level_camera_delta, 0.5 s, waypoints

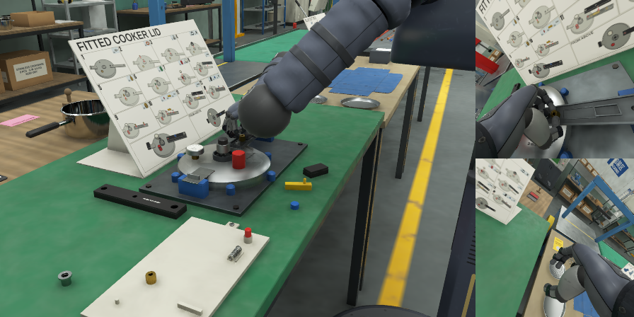R 375 145 1499, 0 100 0, -82 0 58, 40, tips 15 19 124, 24 75 125, 6 74 125, -10 40 66, -21 39 60. L 7 402 1055, 0 100 0, 100 0 -5, 4, tips 18 -33 106, 18 -59 108, 6 -43 71, -10 -40 63, -21 -40 57. Camera 457, 0 39 92, 100 1 0

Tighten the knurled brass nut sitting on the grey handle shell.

R500500500500500500501t500500500r500500499l500500500 L499500502500592499496t500497499i501506498m500500494r500500496l500499496
